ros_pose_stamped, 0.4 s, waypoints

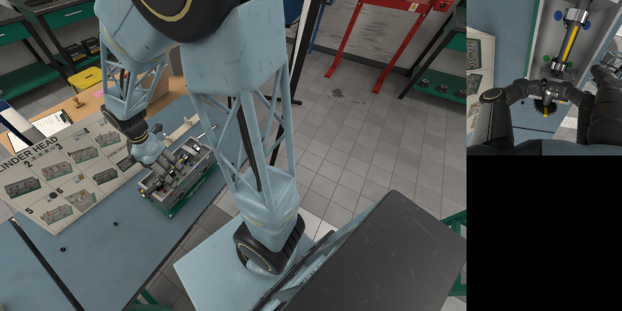R 503 135 153, 0 0 -100, -87 -49 0, 6, tips 0 -16 157, 30 95 176, 0 13 161, -30 95 176. Base. Camera -1 158 779, 48 -37 -79, -61 -79 0
pose: {position: {x: 0.5029, y: 0.1353, z: 0.1533}, orientation: {x: -0.863, y: 0.506, z: 0.002, w: 0.001}}
gripper: {position: 0.0056}
thumb: {thumb_x: 0.0000, thumb_y: -0.0156, thumb_z: 0.1575}
index: {index_x: 0.0303, index_y: 0.0951, index_z: 0.1759}
middle: {middle_x: 0.0000, middle_y: 0.0132, middle_z: 0.1606}
ring: {ring_x: -0.0303, ring_y: 0.0950, ring_z: 0.1759}
base: {forward: 0.0000, left: 0.0000, turn_left: 0.000}

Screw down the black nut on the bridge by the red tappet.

pose: {position: {x: 0.5030, y: 0.1361, z: 0.1535}, orientation: {x: -0.975, y: 0.224, z: 0.003, w: 0.000}}
gripper: {position: 0.0092}
thumb: {thumb_x: 0.0000, thumb_y: -0.0177, thumb_z: 0.1575}
index: {index_x: 0.0303, index_y: 0.0949, index_z: 0.1760}
middle: {middle_x: 0.0000, middle_y: 0.0152, middle_z: 0.1603}
ring: {ring_x: -0.0303, ring_y: 0.0948, ring_z: 0.1760}
